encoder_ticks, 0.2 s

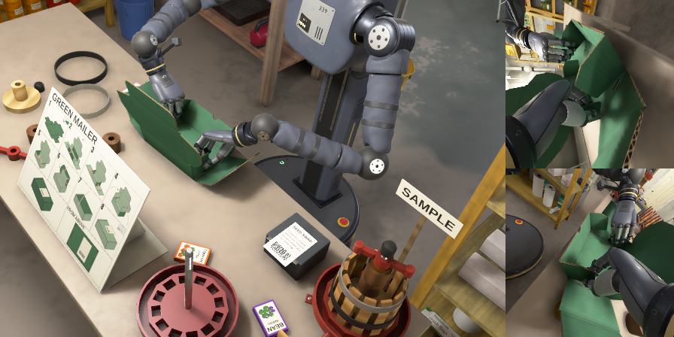R joints 46 40 -51 90 91 -79 -60, 493 -148 51, -2 0 -100, -12 99 1, 0, tips 14 41 123, 22 52 126, 5 54 125, -13 48 121, -27 49 109. L joints 22 29 -38 111 40 -56 -56, 530 72 38, 63 3 -78, -5 100 0, 0, tips 15 -41 124, 20 -54 126, 4 -53 125, -12 -52 121, -27 -53 108. Torso joints 689. Base. Camera 1146 917 1140, -47 -50 -73, -79 61 10
2576,2499,1472,3075,3080,1148,1361,0,14,41,123,22,52,126,5,54,125,-13,48,121,-27,49,109,2296,2377,1615,3306,2499,1411,1416,0,15,-41,124,20,-54,126,4,-53,125,-12,-52,121,-27,-53,108,689,0,0,2048

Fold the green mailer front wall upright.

2613,2439,1449,2946,3108,1078,1350,0,22,69,109,20,36,118,5,44,121,-13,48,121,-27,49,109,2298,2375,1613,3301,2502,1411,1413,0,20,-69,111,20,-32,115,5,-46,121,-12,-50,120,-27,-53,108,688,0,0,2048
